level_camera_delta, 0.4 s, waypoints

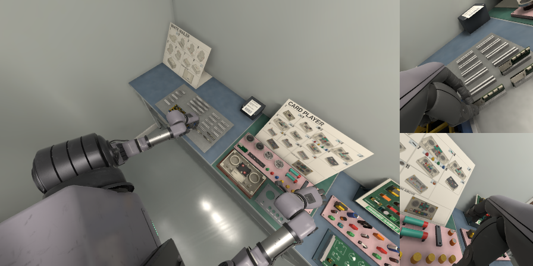R 488 731 31, 39 92 3, 89 -38 26, 96, tips 15 -12 123, 26 105 124, 5 106 125, -16 106 122, -40 102 103. L -37 828 439, 3 100 -3, -72 0 -69, 0, tips 22 -38 125, 21 -53 124, 5 -36 72, -11 -33 67, -26 -32 63. Base. Camera 869, 0 90 43, 100 0 0

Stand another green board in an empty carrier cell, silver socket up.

R500500500 L500459502513501512501t500493498i499507497m500500500r500500500l500500499
